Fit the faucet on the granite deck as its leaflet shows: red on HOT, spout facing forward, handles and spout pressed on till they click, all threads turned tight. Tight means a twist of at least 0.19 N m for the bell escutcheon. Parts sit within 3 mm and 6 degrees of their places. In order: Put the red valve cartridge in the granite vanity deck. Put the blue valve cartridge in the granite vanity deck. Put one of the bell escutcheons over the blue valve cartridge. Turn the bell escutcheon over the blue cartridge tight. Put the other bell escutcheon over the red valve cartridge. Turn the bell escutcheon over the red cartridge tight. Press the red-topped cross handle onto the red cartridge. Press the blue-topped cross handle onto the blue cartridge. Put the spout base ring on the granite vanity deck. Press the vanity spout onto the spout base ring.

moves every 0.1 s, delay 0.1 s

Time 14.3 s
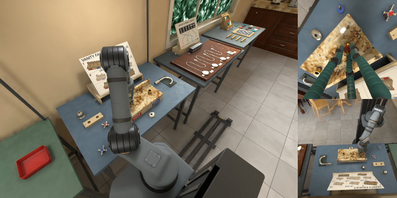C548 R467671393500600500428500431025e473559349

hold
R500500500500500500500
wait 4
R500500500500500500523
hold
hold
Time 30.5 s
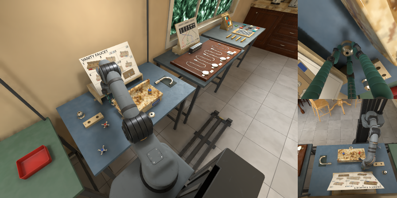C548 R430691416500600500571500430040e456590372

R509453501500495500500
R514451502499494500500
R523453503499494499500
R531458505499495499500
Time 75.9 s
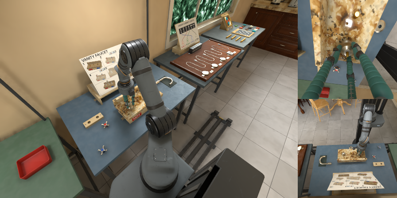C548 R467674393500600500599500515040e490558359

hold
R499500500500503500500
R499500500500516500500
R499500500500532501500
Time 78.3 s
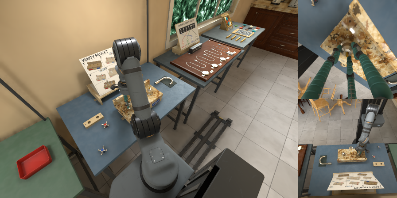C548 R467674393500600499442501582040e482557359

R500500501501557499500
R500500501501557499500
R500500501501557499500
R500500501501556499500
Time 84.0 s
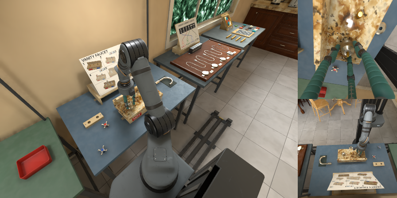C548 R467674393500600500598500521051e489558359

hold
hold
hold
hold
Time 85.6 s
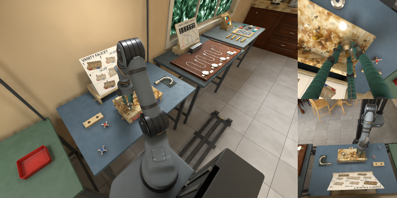C548 R467674393501600499525499403040e486557359

R499500500501557501500
R499500500501557501500
R499500500501557501500
R499500500501557501500
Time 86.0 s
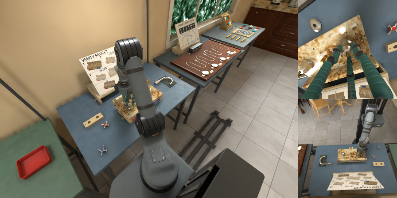C548 R467674393501600499442500419040e484557359

R499500500501557501500
R499500500501557500500
R500500500501557500500
R500500500501557500500
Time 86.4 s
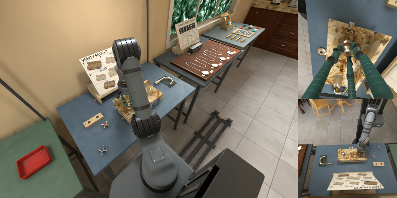C548 R467674393500600499400500493040e482557359

R500500500501557500500
R500500500501557500500
R500500500501557500500
R500500500501557500500e497499497
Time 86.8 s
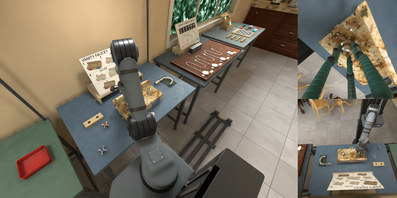C548 R467675393500600499431501572040e480557358

R500500500501557499500
R500500500501557499500
R500500500501557499500
R500500500501555499500
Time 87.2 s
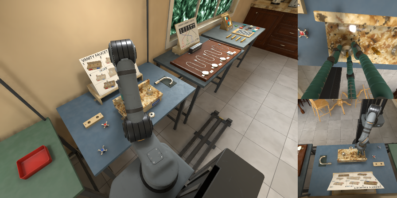C548 R467675393500600499511501599040e478557357

R500500500501551499500
R500500500500546500500
R500500500500538500500
R500500500500530500500
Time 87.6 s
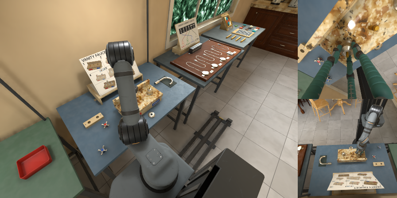C548 R467675393500600500578500562040e477558355

R500500500500522500500
R500500500500515500500
R500500500500509500500
hold
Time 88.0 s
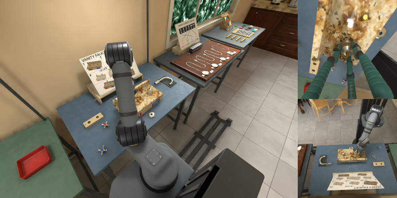C548 R467675393500600500595500532040e476558354

hold
R500500500500501500522
hold
hold
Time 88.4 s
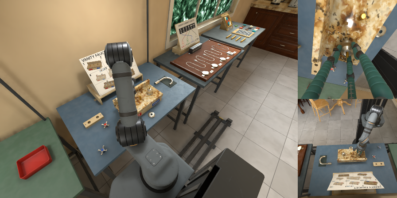C548 R467675393500600500596500529041e476558354

hold
hold
hold
R500499500
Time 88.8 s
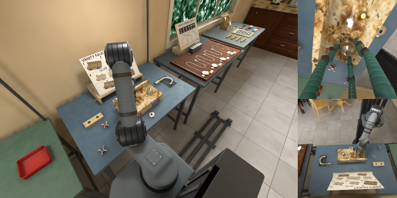C548 R467675393500600500596500529062e476558354

R500493500500499500500
R500485500500498500500
R499472499500493500500
R497462498500487499500
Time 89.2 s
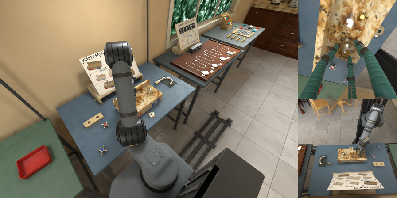C548 R467670393500600500595500532062e476557352

R486464491500484499500
R473475483500482500500e494489480
R464496478499481500500
R462515476499482500500
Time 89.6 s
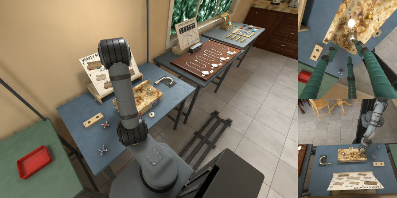C548 R459657388500600501584500554062e476550343

R461524476500482500500
R461526475500482500500
R462526476500482500500
R462526476500482501500
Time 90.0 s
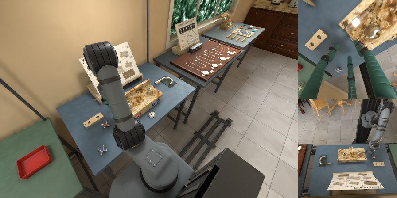C548 R442667377501600500566499575062e465553341

R464527477500482501500
R467528479500483501500
R474528484500485501500
R482526489500488501500
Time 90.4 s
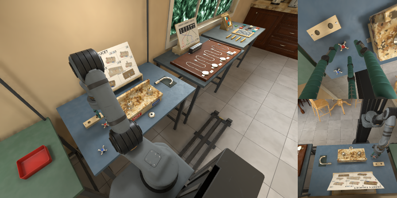C548 R427680368501600500543500590062e452559340

R491520494500493501500
R496514497
R499507499
hold
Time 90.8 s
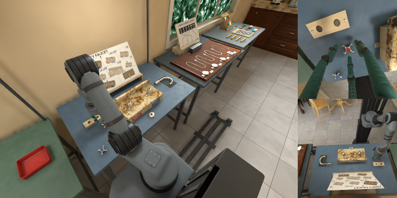C548 R424688365500600500535500594062e445564342

hold
hold
R500500500
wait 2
R500505499500499500500
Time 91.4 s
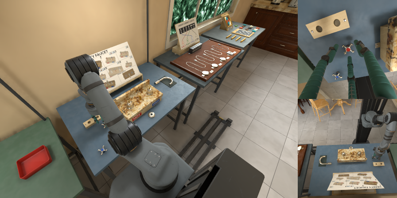C548 R424688365500600500535500594062e445565342

R500511499500498500500
R500515500
R500516500500499500500
R501513500
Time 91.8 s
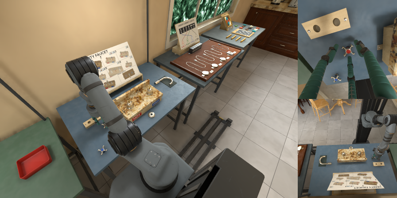C548 R424693365500600500533500594062e443567343

R500508500
R500503500
R500501500
hold
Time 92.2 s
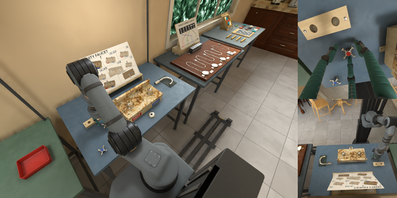C548 R424696365500600500533500594062e442570345

hold
R500500500500500500471
hold
hold
hold
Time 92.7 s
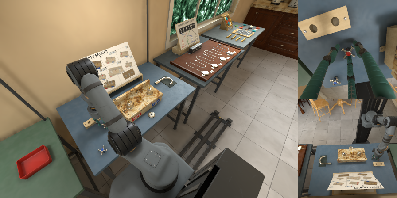C548 R424696365500600500533500594050e442570345

hold
hold
hold
hold
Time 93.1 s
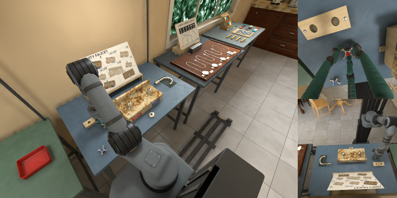C548 R424696365500600500533500594043e442570345

hold
hold
R502497502
R505490504500501500500
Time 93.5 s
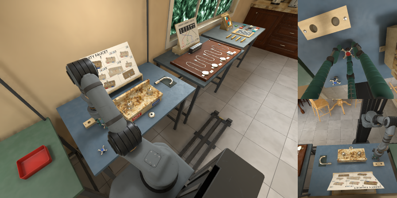C548 R424696365500600500533500594042e442570345

R512480508500505500500
R521470514500510500500
R527465520500514500500
R531464522499516499500
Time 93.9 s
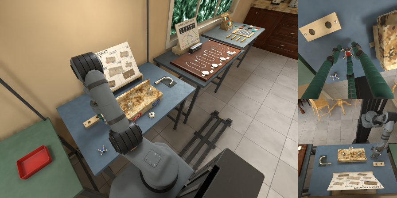C548 R430686370499600501543500590042e448564344

R532464523499516499500
R533464524500516499500
R533464524500517499500
R534465524500517499500
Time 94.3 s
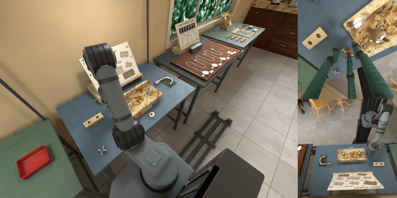C548 R444670380500600500564500577042e462555343

R535467525500516500500
R535471525500516500500
R533479524500515499500
R529491521500512499500
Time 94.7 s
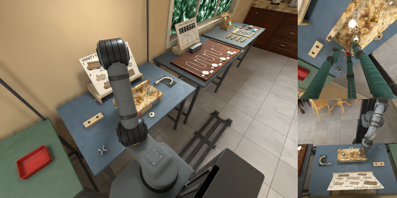C548 R459656391500600500581500559042e474551343

R521502515500508500500
R510509508500504500500
R503509503
R500504500
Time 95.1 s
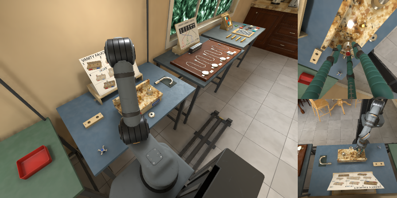C548 R467657396500600499587500550042e479552348

hold
R500500500
hold
hold
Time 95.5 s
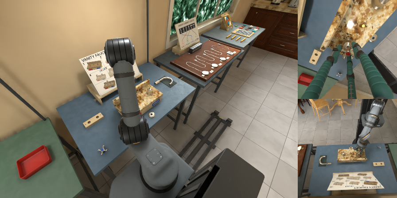C548 R467658396500600500587500550042e479553349

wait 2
R500500499
R500501499500498500500
R500502499
R500504499
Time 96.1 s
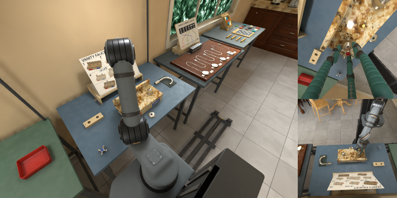C548 R467658396500600500586500551042e479553349

R500505500
R500505500
R500505500
R500504500
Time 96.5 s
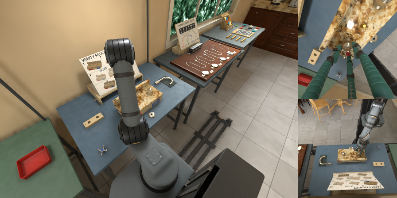C548 R467660396500600500586500551042e478553349

R500504500
R500505500
R500505500
R500505500
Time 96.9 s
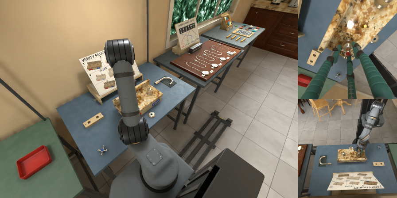C548 R467662396500600500586500551042e478554350

R500505500
R500506500
R500508500501500500500
R500510500
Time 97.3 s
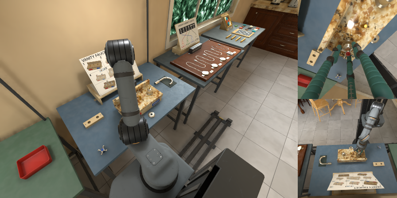C548 R467663396500600500586500551042e478555352

R500510500
hold
R500509500
R500507500
R500504500
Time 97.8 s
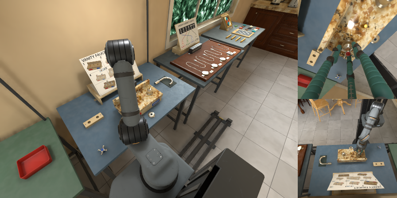C548 R467663397500600500586500551042e478554352

R500502500
R500499501
R500497500
hold
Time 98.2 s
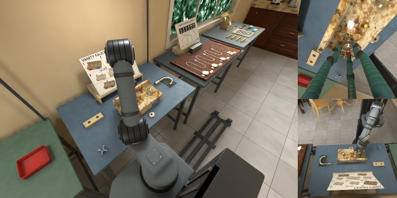C548 R467663396500600500586500551042e478554351

hold
hold
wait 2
R500499499500500500500
hold
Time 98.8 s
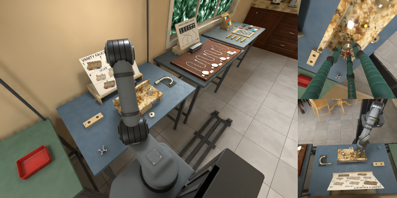C548 R467663396500600500586500551042e478554350

hold
hold
R500500500
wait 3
R500500500500500500520
hold
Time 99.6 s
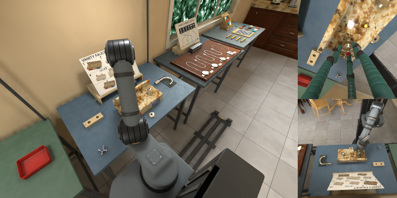C548 R467663396500600500586501551042e478554351

hold
hold
hold
hold
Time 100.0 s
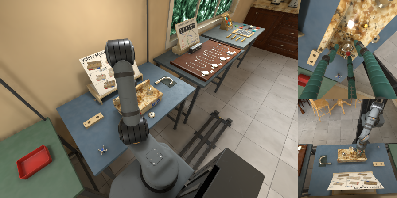C548 R467663396499600499586501551063e478554351

R500498499
R500490499501499499500
R498482496501498499500
R492476486500494500500
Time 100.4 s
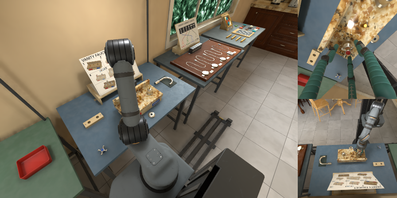C548 R467662396500600500585500552062e478553349

R487477475500490500500
R482488465500489500500
R479501458499488500500
R478511456499487499500
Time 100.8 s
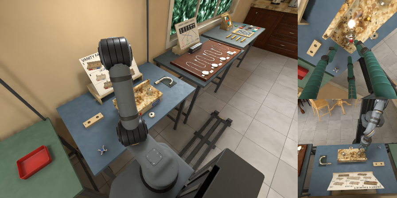C548 R461653386500600501578500562062e477548338

R478516457499488500500
R479519458499488500500
R480520459499487500500
R479521459499488500500
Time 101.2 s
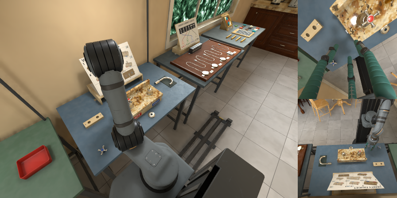C548 R452660366500600501565499576062e471546327

R479521459500488500500
R479521459500487500500
R480521459499487501500
R480522459499488501500e473507484
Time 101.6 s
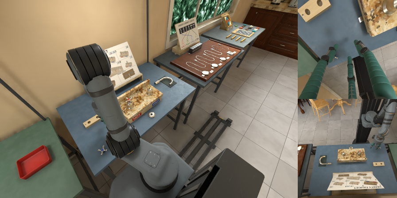C548 R444669348501600501549499587062e463547321

R480522459500488500500e470510479
R480522459500488500500e472512480
R482522463500488500500e474514480
R485520470500490500500e477514483
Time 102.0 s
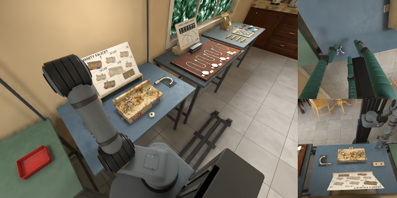C548 R435679330500600500531500595062e450551314

R488517476500492500500e482513486
R492513485e488509492
R496509492e493507496
R499505497e497503499
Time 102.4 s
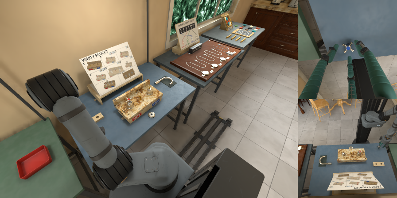C548 R430687319501600500520500598062e442557308

Re500501499
hold
hold
hold
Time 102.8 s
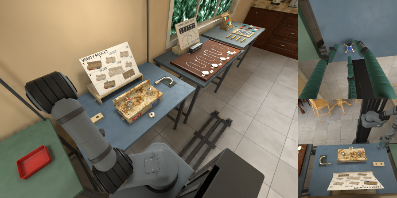C548 R430688318500600500520500598062e441558307

R500501501
R501504503500501500500
R502509505500503501500
R501514505500505501500e496513508
